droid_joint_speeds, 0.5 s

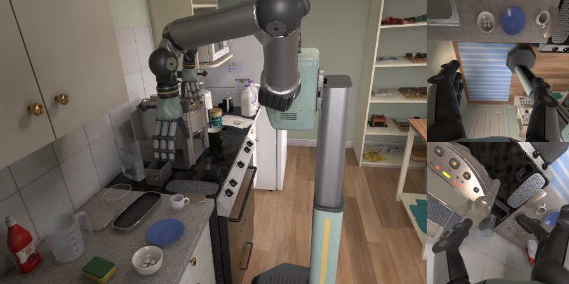R joints 139 17 -126 100 -61 33 32, 556 -113 421, 16 1 -99, -73 68 -12, 88, tips 0 -57 145, 23 103 129, 0 49 146, -23 103 129. L joints 17 134 -11 122 -73 41 -153, 331 460 447, 0 0 -100, 0 -100 0, 126, tips 0 76 145, 23 -74 147, 0 -74 147, -23 -74 147. Torso joints 930. Base. Camera -60 1142 790, 34 -85 -41, -94 -34 -9

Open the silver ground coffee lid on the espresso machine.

[-0.16, 0.53, 0.01, 0.03, -0.20, -0.46, -1.50, 0.58, 0.000, 0.025, -0.013, 0.000, 0.000, 0.000, 0.000, -0.029, -0.031, 0.000, 0.000, 0.000, 0.00, 0.00, -0.01, 0.00, 0.00, -0.01, -0.01, 0.00, 0.000, 0.000, 0.000, 0.000, 0.000, 0.000, 0.000, 0.000, 0.000, 0.000, 0.000, 0.000, 0.001, 0.000, 0.000, 0.000]
